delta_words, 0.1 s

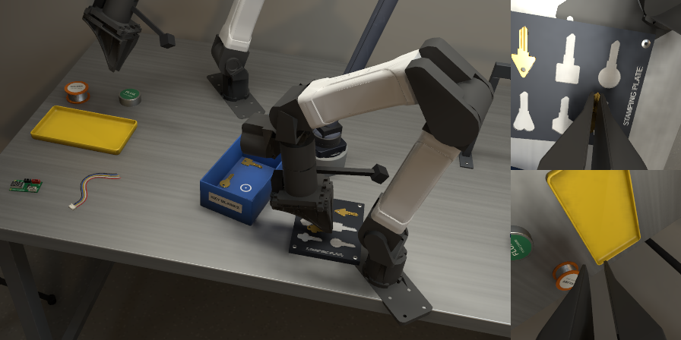R -255 654 1061, -43 88 -21, -35 -37 -86, 16. L 172 758 722, 17 98 -5, -24 -1 -97, 6. Camera 796, 3 66 75, 100 -5 0

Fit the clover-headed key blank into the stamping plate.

R right 0 tipaway 0 L left 15 down 3 near 9 tipnear 1 ccw 3 tipright 4 close 6
